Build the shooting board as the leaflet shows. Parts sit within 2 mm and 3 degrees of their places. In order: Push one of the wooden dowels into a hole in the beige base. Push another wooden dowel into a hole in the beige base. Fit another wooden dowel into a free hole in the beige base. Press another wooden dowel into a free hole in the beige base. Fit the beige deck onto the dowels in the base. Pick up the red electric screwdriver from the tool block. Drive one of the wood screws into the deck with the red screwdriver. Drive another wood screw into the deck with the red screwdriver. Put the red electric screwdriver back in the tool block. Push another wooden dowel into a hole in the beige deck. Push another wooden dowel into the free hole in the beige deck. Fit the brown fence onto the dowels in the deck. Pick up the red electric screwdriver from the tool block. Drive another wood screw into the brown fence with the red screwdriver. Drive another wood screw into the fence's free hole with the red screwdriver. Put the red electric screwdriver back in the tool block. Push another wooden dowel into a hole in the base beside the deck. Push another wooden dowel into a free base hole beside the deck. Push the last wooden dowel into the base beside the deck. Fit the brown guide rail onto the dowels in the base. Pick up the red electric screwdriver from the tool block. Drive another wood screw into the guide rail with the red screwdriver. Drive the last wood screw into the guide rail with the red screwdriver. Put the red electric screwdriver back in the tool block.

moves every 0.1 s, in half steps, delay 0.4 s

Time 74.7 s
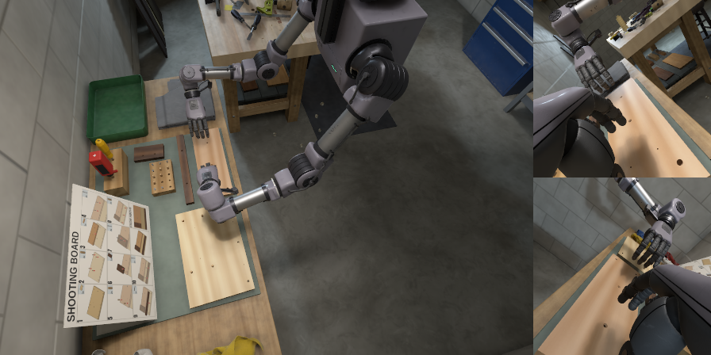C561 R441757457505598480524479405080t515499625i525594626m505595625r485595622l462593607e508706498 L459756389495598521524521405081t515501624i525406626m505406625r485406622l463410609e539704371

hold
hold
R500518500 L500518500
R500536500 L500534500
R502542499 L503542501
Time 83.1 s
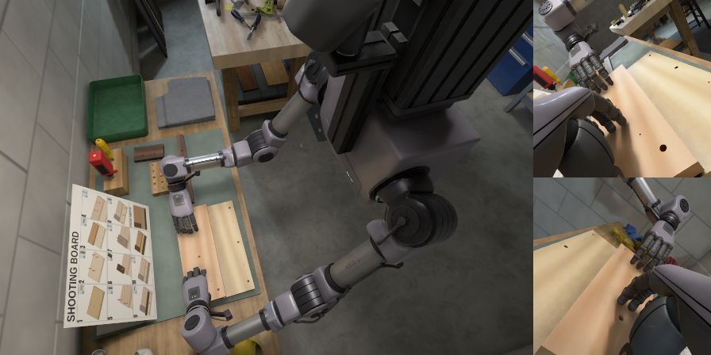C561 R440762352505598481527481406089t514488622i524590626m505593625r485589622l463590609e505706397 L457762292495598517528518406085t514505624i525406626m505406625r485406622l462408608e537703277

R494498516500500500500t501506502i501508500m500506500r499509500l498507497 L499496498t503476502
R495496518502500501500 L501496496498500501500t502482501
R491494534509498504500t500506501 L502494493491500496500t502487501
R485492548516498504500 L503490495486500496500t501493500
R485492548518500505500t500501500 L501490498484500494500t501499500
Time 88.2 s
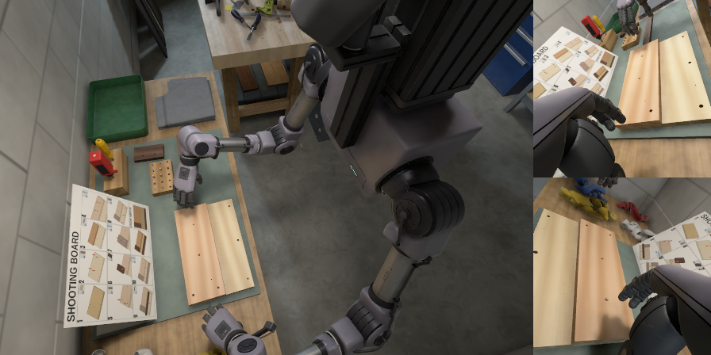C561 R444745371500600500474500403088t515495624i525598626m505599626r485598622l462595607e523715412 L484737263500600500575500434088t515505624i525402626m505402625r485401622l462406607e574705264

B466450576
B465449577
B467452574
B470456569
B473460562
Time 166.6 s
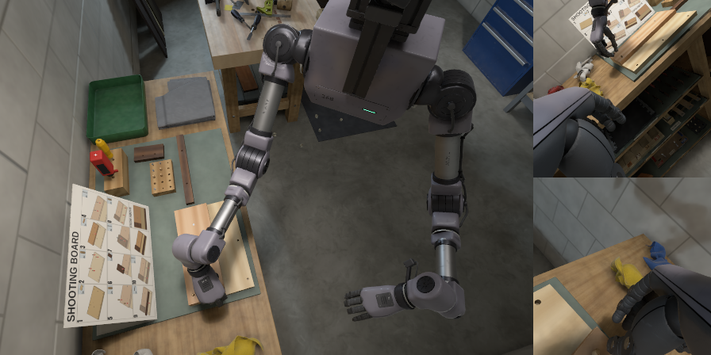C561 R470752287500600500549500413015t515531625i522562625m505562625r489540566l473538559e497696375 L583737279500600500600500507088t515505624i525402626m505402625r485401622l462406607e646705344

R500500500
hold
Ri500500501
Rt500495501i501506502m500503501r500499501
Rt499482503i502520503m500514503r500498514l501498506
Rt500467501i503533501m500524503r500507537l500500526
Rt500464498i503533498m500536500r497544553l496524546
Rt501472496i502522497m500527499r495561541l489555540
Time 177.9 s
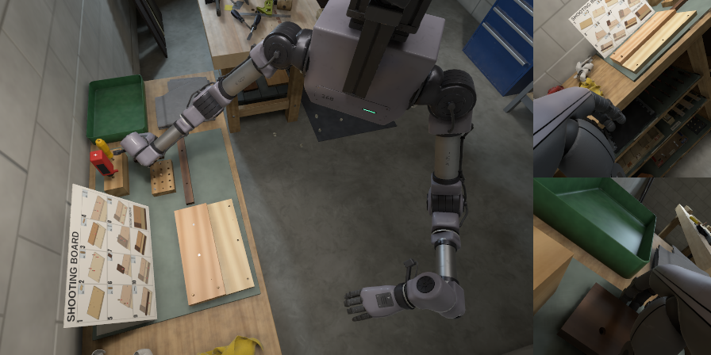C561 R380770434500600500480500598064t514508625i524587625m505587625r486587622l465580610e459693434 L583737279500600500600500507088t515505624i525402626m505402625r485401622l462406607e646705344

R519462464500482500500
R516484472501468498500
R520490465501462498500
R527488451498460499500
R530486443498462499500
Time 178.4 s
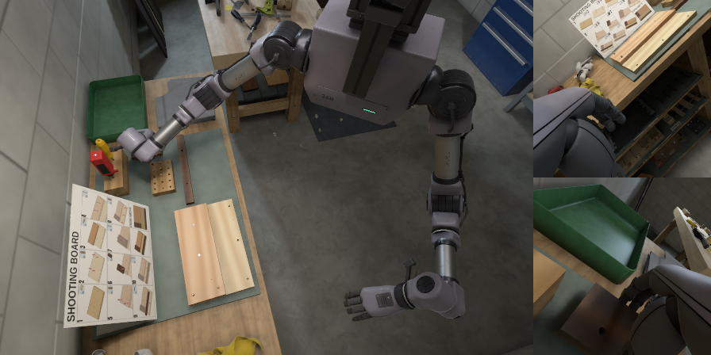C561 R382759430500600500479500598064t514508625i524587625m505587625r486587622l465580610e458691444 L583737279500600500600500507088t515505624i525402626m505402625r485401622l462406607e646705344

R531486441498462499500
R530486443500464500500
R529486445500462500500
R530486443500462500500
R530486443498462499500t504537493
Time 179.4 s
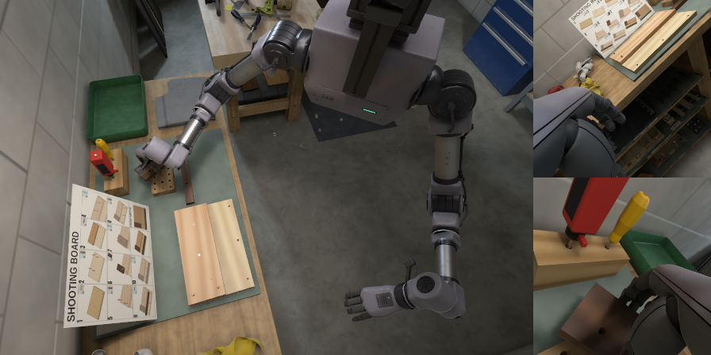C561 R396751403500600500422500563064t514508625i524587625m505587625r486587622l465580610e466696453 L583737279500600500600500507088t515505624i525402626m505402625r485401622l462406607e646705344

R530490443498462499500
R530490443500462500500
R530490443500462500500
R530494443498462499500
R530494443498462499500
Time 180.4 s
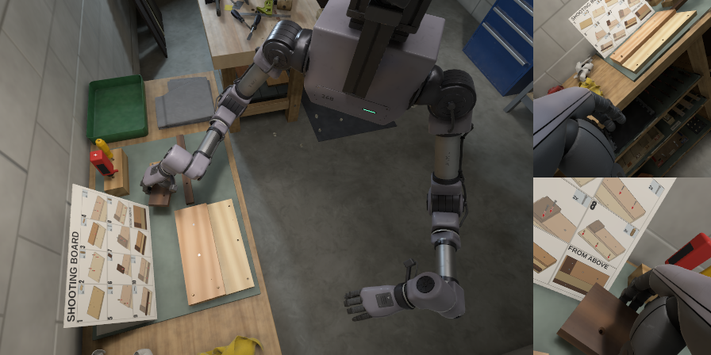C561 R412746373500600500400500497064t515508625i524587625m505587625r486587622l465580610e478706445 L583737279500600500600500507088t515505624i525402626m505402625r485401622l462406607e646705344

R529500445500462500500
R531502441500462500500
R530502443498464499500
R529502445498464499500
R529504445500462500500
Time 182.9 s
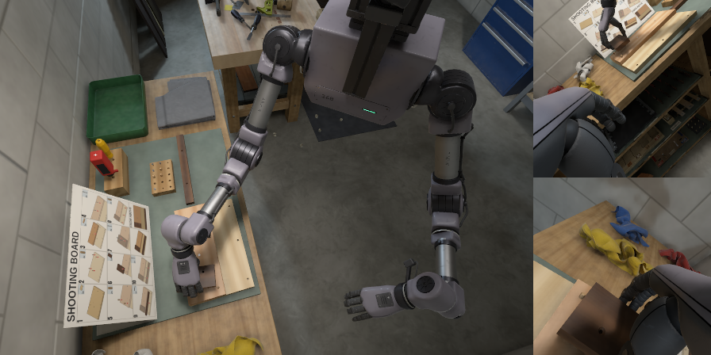C561 R452754297499600501520501402064t515508625i524587625m505587625r486587622l465580610e492701386 L583737279500600500600500507088t515505624i525402626m505402625r485401622l462406607e646705344

hold
hold
R509510504
R520518506501498498500
R518518505
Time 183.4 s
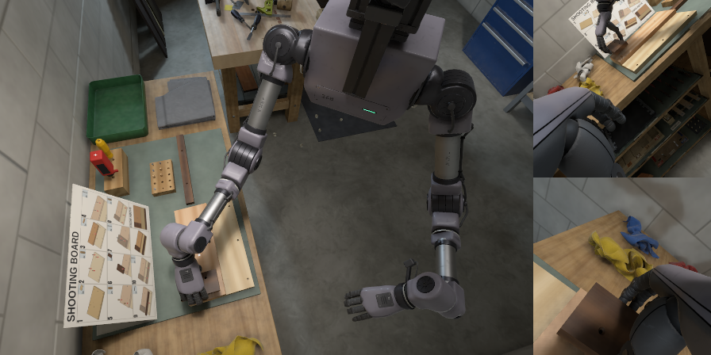C561 R455755293500600500529500404064t515508625i524587625m505587625r486587622l465580610e491698381 L583737279500600500600500507088t515505624i525402626m505402625r485401622l462406607e646705344

R507512500
R500508500
R500504500
R498504499
R500504500
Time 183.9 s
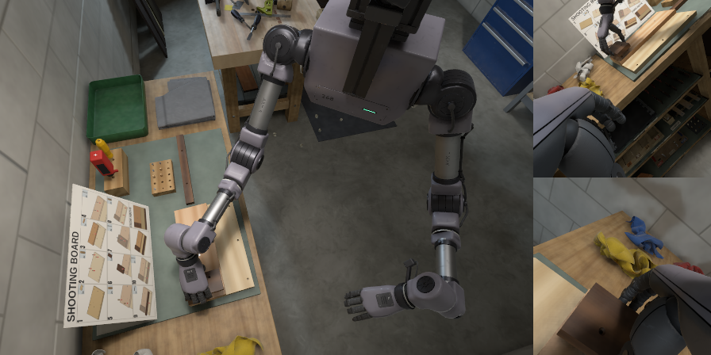C561 R458757294500600501530501405064t515508625i524586625m505587626r486587622l465580610e493699381 L583737279500600500600500507088t515505624i525402626m505402625r485401622l462406607e646705344

R502504501
R501506503
R501508503
R501510506
R501512506
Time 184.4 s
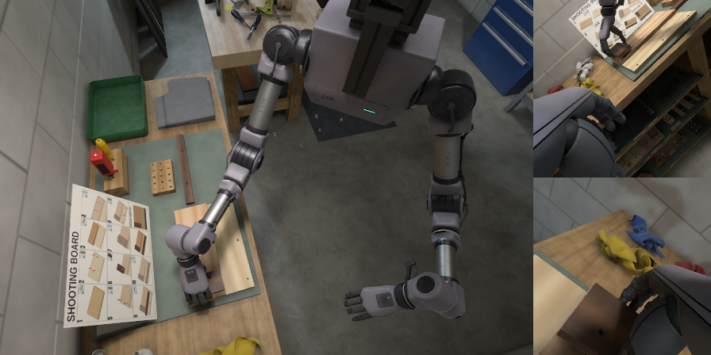C561 R458759294500600501530501404064t515508625i524586625m505587626r486587622l465580610e493699381 L583737279500600500600500507088t515505624i525402626m505402625r485401622l462406607e646705344

R503512507
R502512508
hold
hold
hold
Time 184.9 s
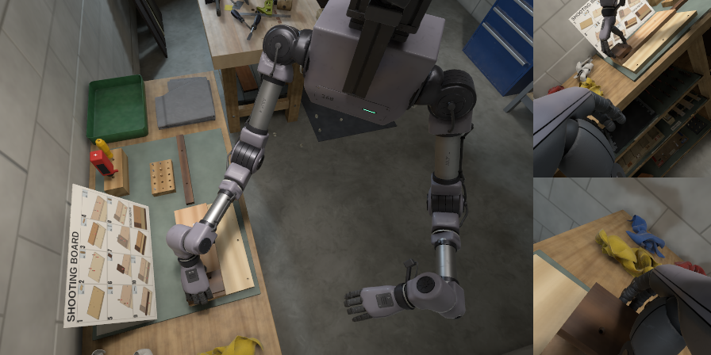C561 R458760294500600500529500404064t515508625i524587625m505587626r486587622l465580610e493699382 L583737279500600500600500507088t515505624i525402626m505402625r485401622l462406607e646704344

hold
hold
R499506504t501519498i499489499m500494499r500497500
R499502502t500499500i500499500m500499500r500499500
R497502501i500501500m500501500r500501500l500501500
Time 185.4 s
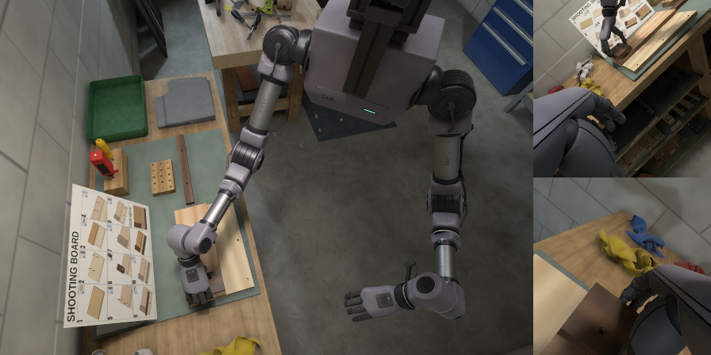C561 R458760294500600500529500404064t515508625i524587625m505587626r486587622l465580610e493700382 L583737279500600500600500507088t515505624i525402626m505402625r485401622l462406607e646705344

hold
Rt500501500i500501500m500501500r500502500l500502500
R499498502t500499500i500501500m500501500l500502500
R500486500t500495500i500504500m500505500r500505500l499505500
R499474502t500491500i501509500m500509500r499507500l498507499
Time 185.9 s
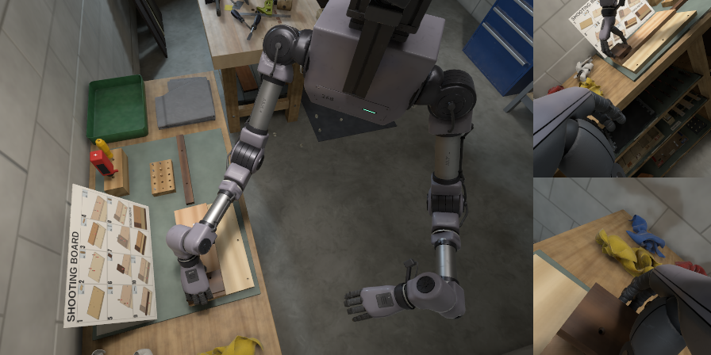C561 R458760294500600500530500404068t515505625i524588625m505588626r486587622l465580610e493699381 L583737279500600500600500507088t515505624i525402626m505402625r485401622l462406607e646705344

R495466511t500490500i501511500m500511500r499510500l498510498
R489468524i501507500m500507500l498508498
R484484532i500501500m500502500r500503500l499507498
R483500534i500498500l499504498
R487512523
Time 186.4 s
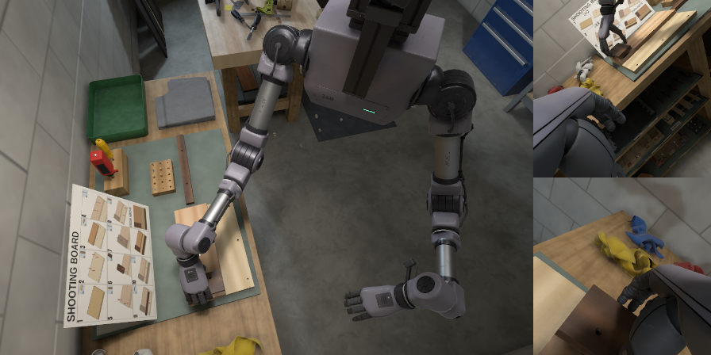C561 R457757294500600501530501404078t515501625i525593625m505594626r485593622l464586609e493699382 L583737279500600500600500507088t515505624i525402626m505402625r485401622l462406607e646705344

R495518508
R499520502
R503522502l500499500
R505528508500500500500
R507538514l500499501
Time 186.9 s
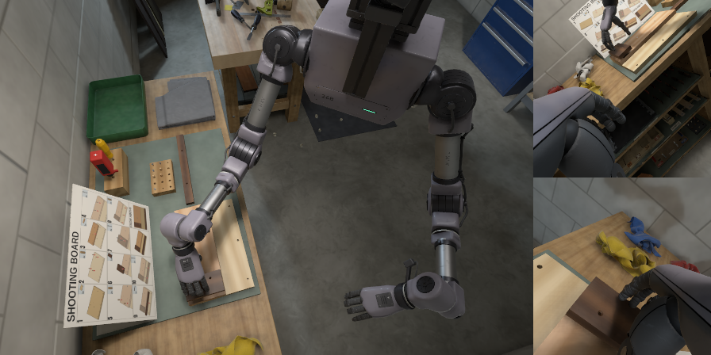C561 R454754301500600501530501404090t515494625i525599625m505600626r485599622l462596606e491703389 L583737279500600500600500507088t515505624i525402626m505402625r485401622l462406607e646705344

R509544520m500501501
R512550522l500499501
R514550523l500501500
R516552523i500498501m500499504
Ri500497501m500497504
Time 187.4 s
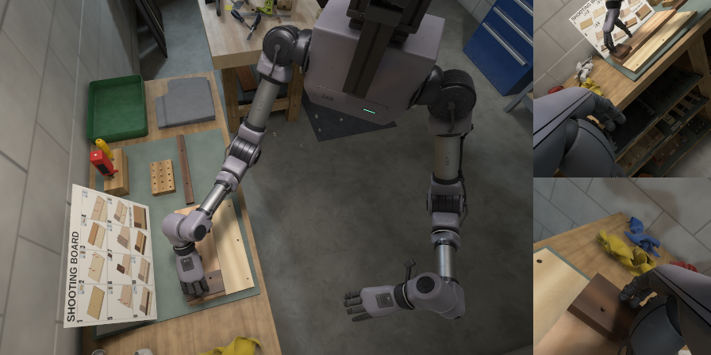C561 R454757301500600497530497405090t515494625i525599625m505599624r485599622l462596606e491704390 L582737279500600500600500507088t515505624i525402626m505402625r485401622l462406607e646704344

R516548520i500496501
Ri500495501m500496505
Rm500496505
R514544519i499495501m500496505
R510526511m500496505
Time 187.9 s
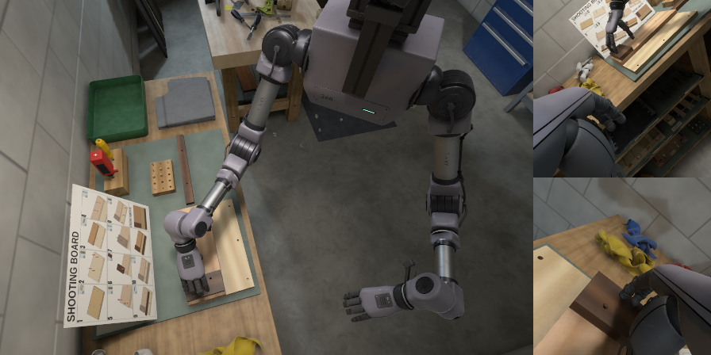C561 R454759302500600492529493405093t515494625i526602625m505602623r485599622l462596606e491705393 L582737279500600500600500507088t515505624i525402626m505402625r485401622l462406607e646704344

R505508503m500495505
R504498498i500497501
R502490497i500501500
R501472498i500502499
R501456498i500503499m500499499
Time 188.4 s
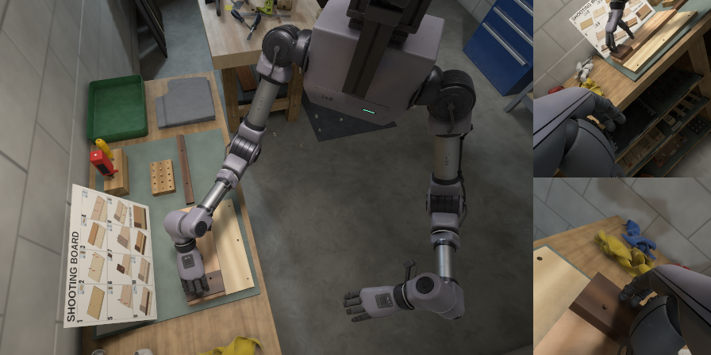C561 R454759302500600493529493405090t515494625i525598626m505601625r485599622l462596606e491705393 L582737279500600500600500507088t515505624i525402626m505402625r485401622l462406607e646705344

R498456499m500502498
R500470500m500503497
R500484500
hold
hold
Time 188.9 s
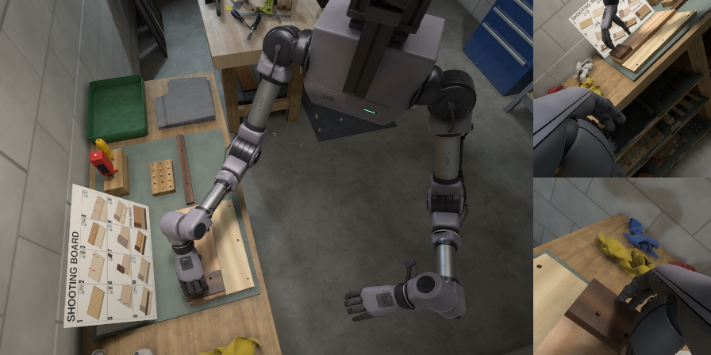C561 R454752301500600499529499404088t515494625i525598625m505596628r485599622l462596606e490703389 L583737279500600500600500507088t515505624i525402626m505402625r485401622l462406607e646705344

hold
R500500500
B499500500
B490499500
B475497499
B461496499
B455496499
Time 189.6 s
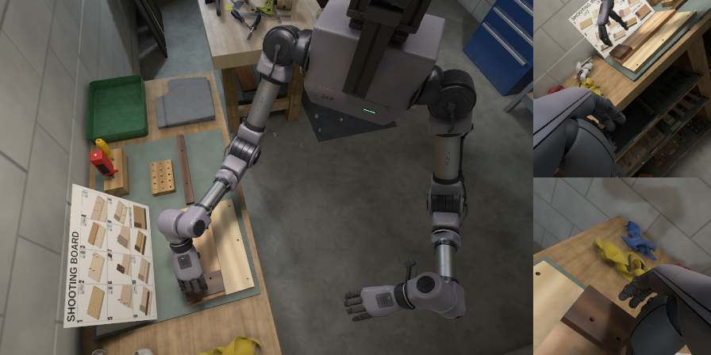C561 R454748301500600500530500404090t515494625i525599625m505599625r485599622l462596606e490703389 L583737279500600500600500507088t515505624i525402626m505402625r485401622l462406607e646705344

B457496499
B468497499
B484498500
hold
hold
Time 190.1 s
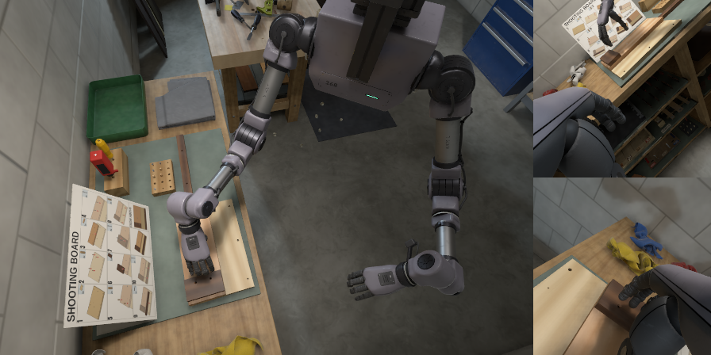C561 R459748318500600500529500404090t515494625i525599625m505599625r485599622l462596606e495703403 L588737295500600501600500507088t515505624i525402626m505402625r485401622l462406607e650705357

hold
hold
hold
R483492511500508500500i500498500m500499500r500499500l500498501
R466482523500516500500t500504500i499495500m500495500r500495500l501495502
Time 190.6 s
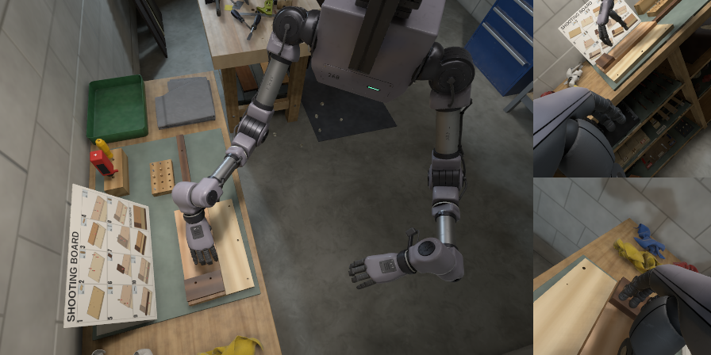C561 R461748324500600500529500404090t515494625i525599625m505599625r485599622l462596606e497703411 L589737301500600500600500507088t515505624i525402626m505402625r485401622l462406607e653705366

R447474537500522500500t500508500i499492500m500492500r501492500
R437468542500528500500t500510500i500495500m500495500r500495500l501496501
R427464550500532500500t500505500i499495500m500495500r500495500l501497501
R423462553500534500500t500503500i500496500m500495500r500495500
R420460553500534500500i500498500m500499500l500498501
R421460552500534500500t500514500i499493500m500497500
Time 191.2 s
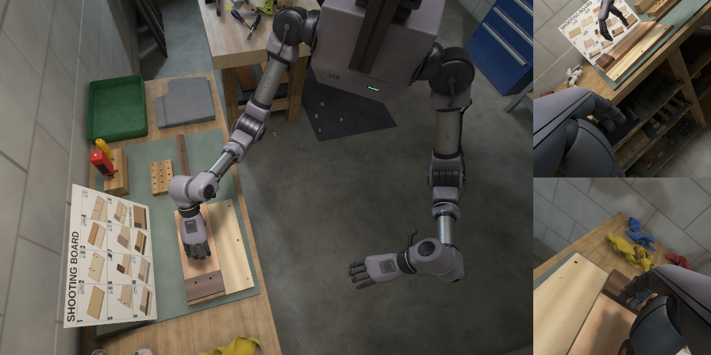C561 R454745328500600500519500402081t515498625i525594625m505594625r485595622l463592608e494704416 L589737301500600500600500507088t515505624i525402626m505402625r485401622l462406607e652705365

R420462553500536500500t500501500i500499500m500499500
R423464553500536500500t500503500i500497500m500497500
R422464554502536501500t500495499i500503500m500499500
R423466553502534501500i500502500
R422468554500536500500m500501500
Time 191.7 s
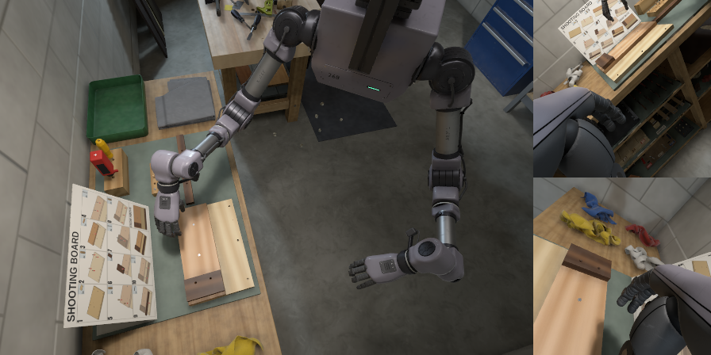C561 R433734342500600500488500401067t515507625i524587625m505589625r486588622l463588609e481703429 L589737301500600500600500507088t515505624i525402626m505402625r485401622l462406607e653705366

R422470554500536500500t500499500
R423472553502534501500
R421472552502534501500
R417472554499536502500
R419474555499536502500
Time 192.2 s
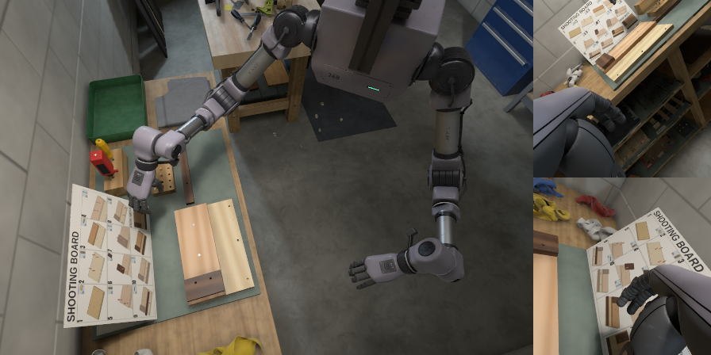C561 R412725356501600500456500410066t515506624i524587625m505587625r486588622l463588610e469696441 L589737301500600500600500507088t515505624i525402626m505402625r485401622l462406607e653705366

R421478556500536500500
R420478553502534501500
R420478553502534501500
R421480552500536500500
R423480553502536501500
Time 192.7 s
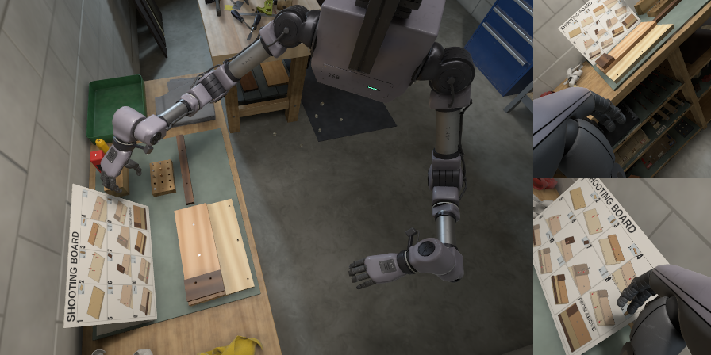C561 R391717371500600500429500430067t515506624i524587625m505588625r486588622l463587610e460688448 L589737301500600500600500507088t515505624i525402626m505402625r485401622l462406607e653705366

R427480550501532503500
R441484540501528503500
R457490529502522501500
R475502517502512501500
R487510508
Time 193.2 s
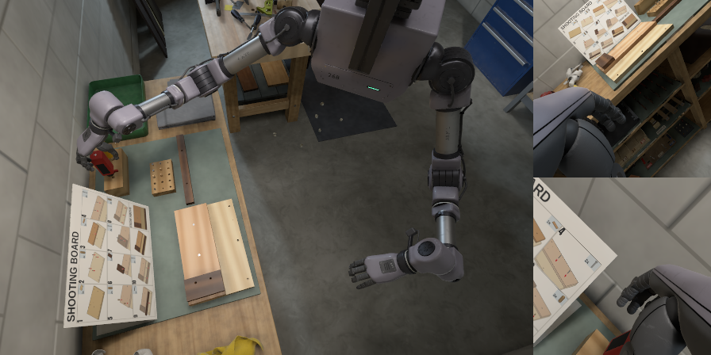C561 R369711386501600500410501457067t515506624i524587625m505588625r486588622l463587610e454679446 L589737301500600500600500507088t515505624i525402626m505402625r485401622l462406607e653705366

R495510504
R498504499500500500500
hold
R500500500
hold
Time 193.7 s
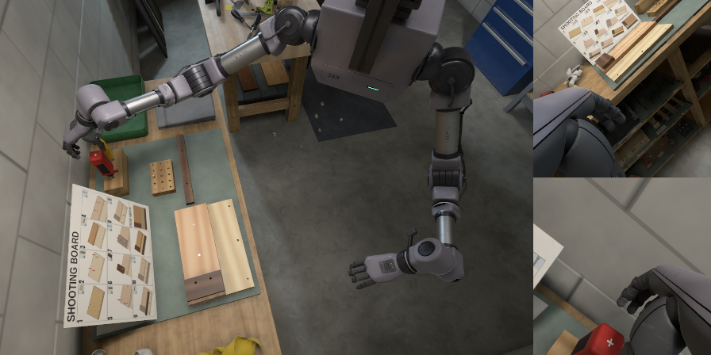C561 R359710393500600500404500472067t515506624i524587625m505588625r486588622l463587610e452675441 L589737301500600500600500507088t515505624i525402626m505402625r485401622l462406607e653705366

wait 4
R499500497
hold
hold
hold
R503516502
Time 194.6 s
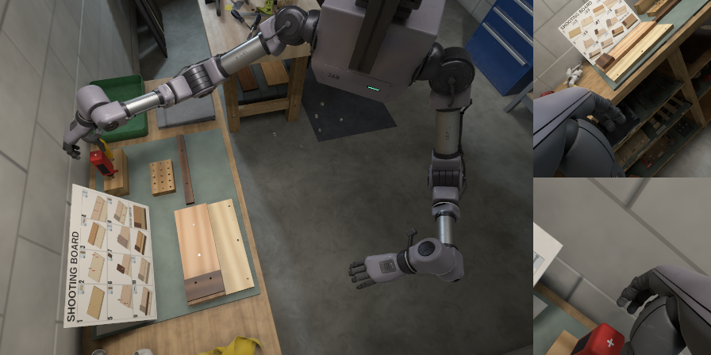C561 R358710393500600500404500472067t515506624i524587625m505588625r486588622l463587610e452675440 L589737301500600500600500507088t515505624i525402626m505402625r485401622l462406607e652705366

R507534504
R507550504
R503558502
R502566501
R502566501
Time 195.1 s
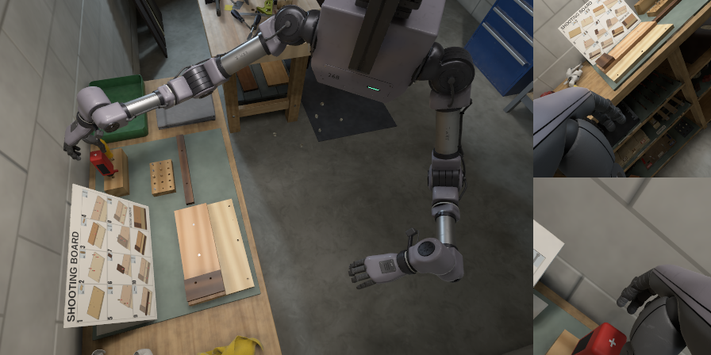C561 R359713393500600500404500472067t515506624i524587625m505588625r486588622l463587610e452675440 L589737301500600500600500507088t515505624i525402626m505402625r485401622l462406607e652705366

R500556500
R500544500
R498532499
R500522500
R500510500
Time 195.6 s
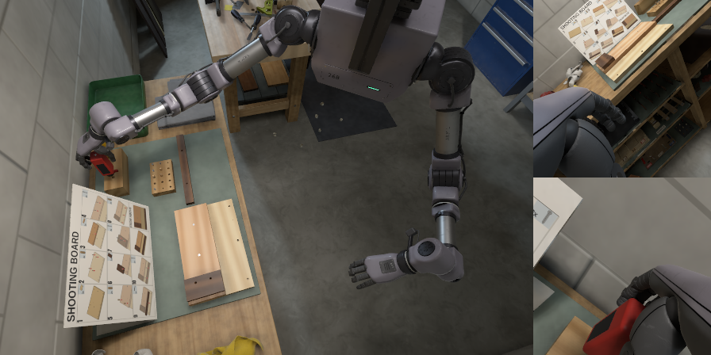C561 R360729394501600500404501472067t515506624i524587625m505588625r486588622l463587610e455680439 L589737301500600500600500507088t515505624i525402626m505402625r485401622l462406607e652705366

hold
hold
Rt500502500i500498500m500498500r500498500l500499500
Rt500505500i500495500m500495500r500495500l501496500
Rt500505500
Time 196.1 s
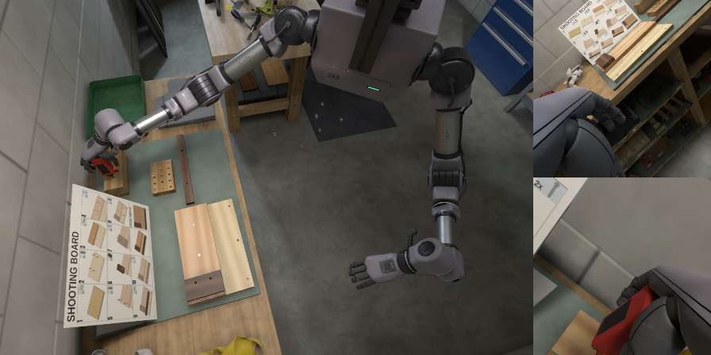C561 R360735394500600500404500472067t515506624i524587625m505588625r486588622l463587610e457680436 L589737301500600500600500507088t515505624i525402626m505402625r485401622l462406607e652705366

Rt500505500i500495500m500495500r500495500l501497500
Rt500504500i500495500m500495500r500495500l501497500
Rt500504500i500495500m500495500r500495500l501496500
Rt500504500i500495500m500495500r500495500
Rt500504500i500495500m500495500r500495500l501497500
Rt500504500i500495500m500495500r500495500l501497500
Rt500499500i500499500m500498500r500495500l501497500
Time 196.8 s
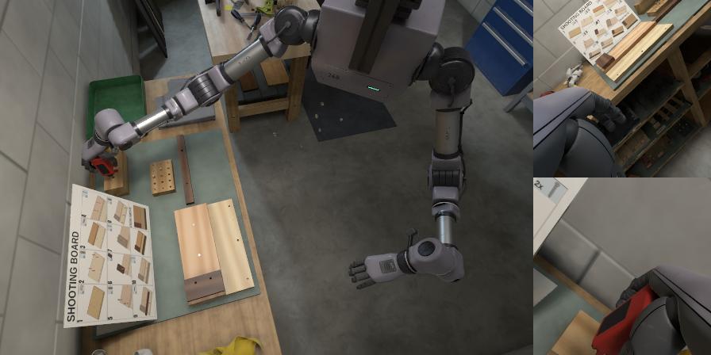C561 R360735394500600500404500472054t515512624i524581625m505581625r486581622l465582610e457680436 L589737301500600500600500507088t515505624i525402626m505402625r485401622l462406607e652705366

Rt501512498i500493499m500497499r500496500l501495500
Rt502526494i499486497m500493498l501495500
Rt503536489i498480495m500490497r500495499
Rt503530490i498480495m500489497r500493498
Rt503532489i498477494m500485496l501497500
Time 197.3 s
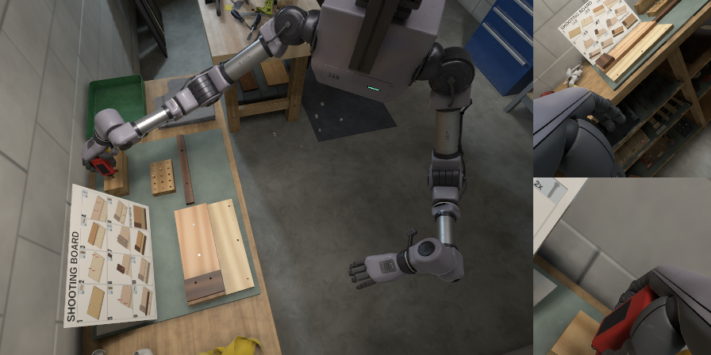C561 R359735394500600500404500472044t515517624i523576626m505576626r487573622l466577610e457680436 L589737301500600500600500507088t515505624i525402626m505402625r485401622l462406607e652705366

Rl501496500
Ri498477494
Rt503533488
hold
R500492500
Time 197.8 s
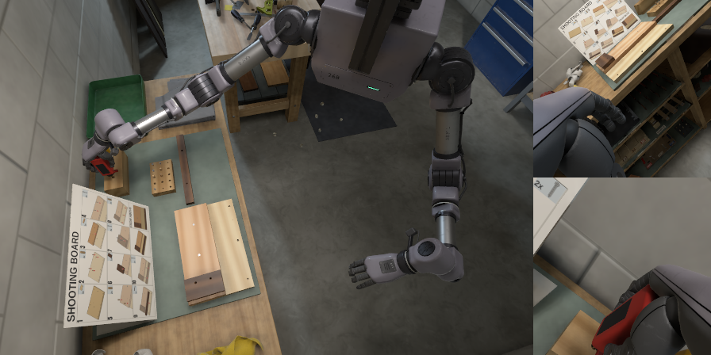C561 R359735394500600500404500472036t515523624i523574625m505574625r487572621l467571610e457681436 L589737301500600500600500507088t515505624i525402626m505402625r485401622l462406607e652705366

R500472500
R500446500
R499422502
R503416502500502500500
R519424508500508500500
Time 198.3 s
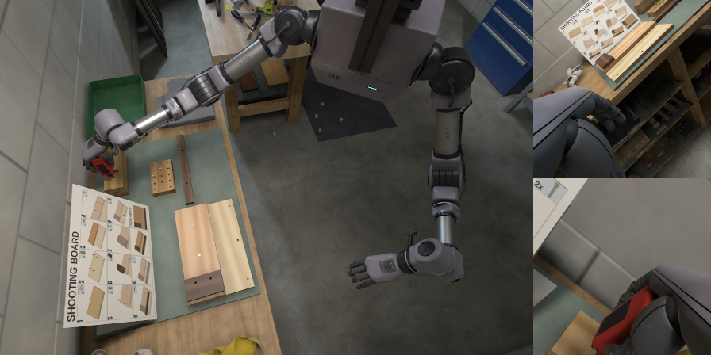C561 R360735394500600500404500472036t515523624i523574625m505574625r487571621l468568610e457681436 L589737301500600500600500507088t515505624i525402626m505402625r485401622l462406607e652705366

R536446514501514498500
R551482521499524497500
R561506523499532497500
R568518527502536497500
R568520527501536498500
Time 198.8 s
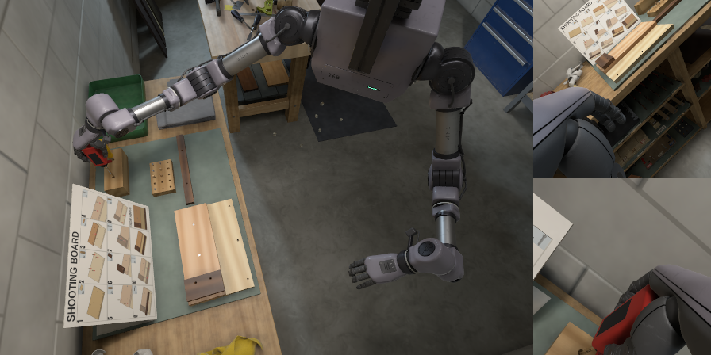C561 R361717394499600500403499475036t515523624i523574625m505574626r487571621l468568610e454679445 L589737301500600500600500507088t515505624i525402626m505402625r485401622l462406607e652705366

R568520527499536497500
R565518528499534497500
R554514523501528498500
R541510517501522498500
R528508511501516498500
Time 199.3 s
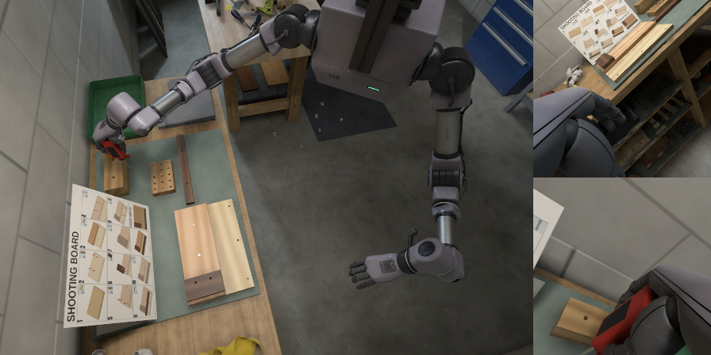C561 R378717401501600500400501502036t515523624i523574625m505574626r487571621l468568610e457683460 L589737301500600500600500507088t515505624i525402626m505402625r485401622l462406607e653705365

R518504509501510498500
hold
hold
R498498499
hold
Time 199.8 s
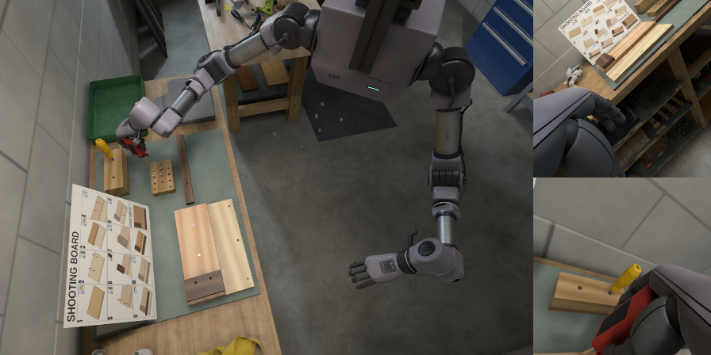C561 R391721406502600500403502526036t515523624i523574625m505574626r487571621l468568610e461686468 L589737301500600500600500507088t515505624i525402626m505402625r485401622l462406607e652705366

hold
R500516500
R500530500
R500528500501500503500
R498514499
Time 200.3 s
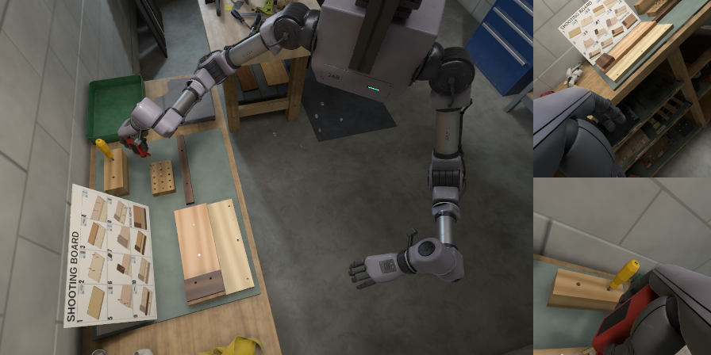C561 R392722406502600500404502527036t515523624i523574625m505574626r487571621l468568610e461686468 L589737301500600500600500507088t515505624i525402626m505402625r485401622l462406607e652705366

R500508500
R502506501
R503506502
R506510502
hold
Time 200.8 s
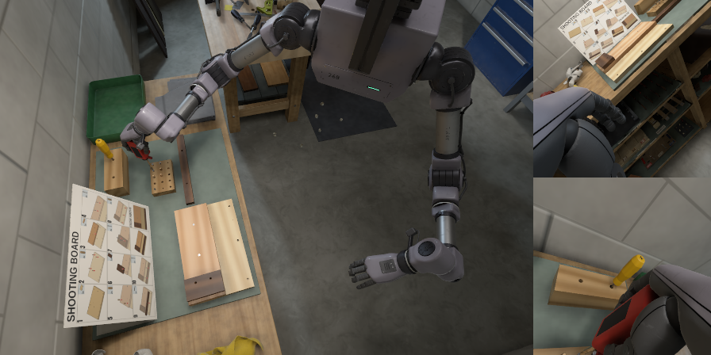C561 R392727406501600500404501527036t515523624i523574625m505574626r487571621l468568610e464689467 L589737301500600500600500507088t515505624i525402626m505402625r485401622l462406607e652705366

R504510500
hold
hold
hold
hold
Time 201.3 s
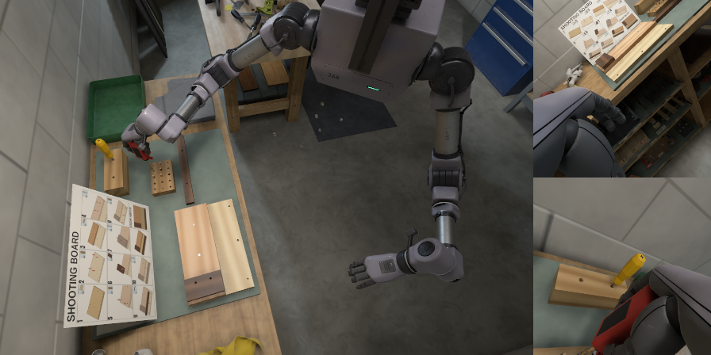C561 R393728407500600500404500527036t515523624i523574625m505574626r487571621l468568610e464690467 L589737301500600500600500507088t515505624i525402626m505402625r485401622l462406607e652704366

hold
hold
hold
hold
hold
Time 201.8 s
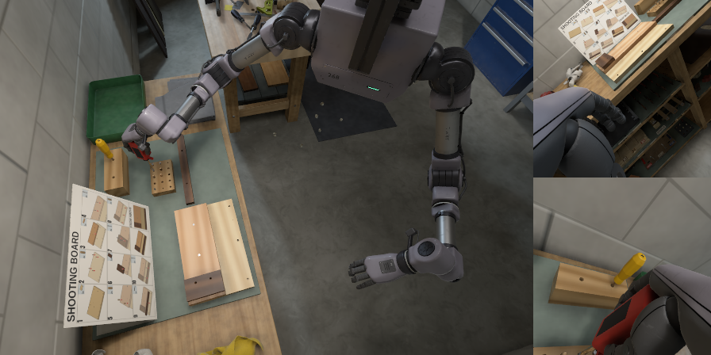C561 R393728407500600500404500527036t515523624i523574625m505574625r487571621l468568610e464690467 L589737301500600500600500507088t515505624i525402626m505402625r485401622l462406607e652705366

hold
hold
hold
hold
hold
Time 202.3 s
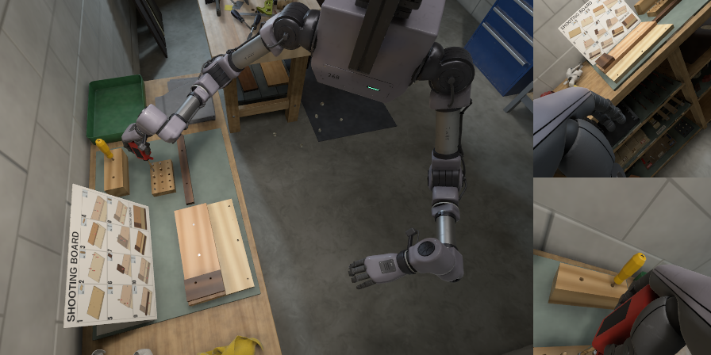C561 R393728407500600500404500527036t515523624i523574625m505574625r487571621l468568610e464690467 L589737301500600500600500507088t515505624i525402626m505402625r485401622l462406607e652705366

hold
hold
hold
Rt504533488r500495499
hold
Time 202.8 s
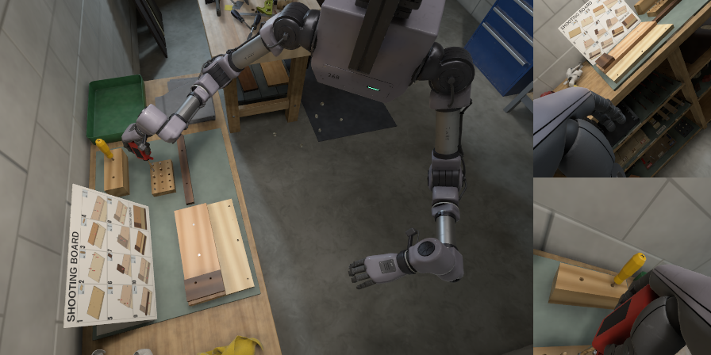C561 R393728407500600500404500527036t515523624i523573625m505574625r487571621l468568610e464690467 L589737301500600500600500507088t515505624i525402626m505402625r485401622l462406607e652705366

hold
hold
hold
hold
hold
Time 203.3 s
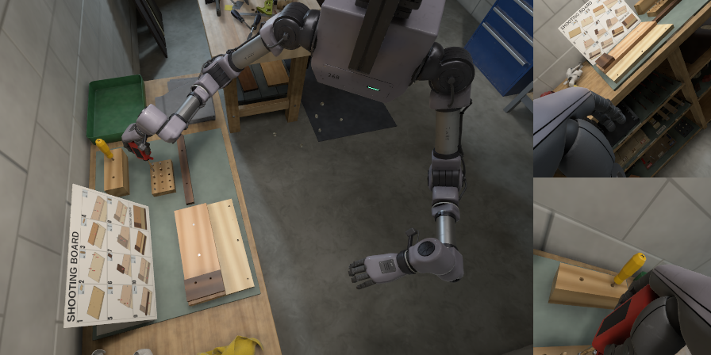C561 R393728407500600500404500527036t515523624i523574625m505574625r487571621l468568610e464690467 L589737301500600500600500507088t515505624i525402626m505402625r485401622l462406607e652705366

hold
R500502500
R497494501
R497476501
R498452496
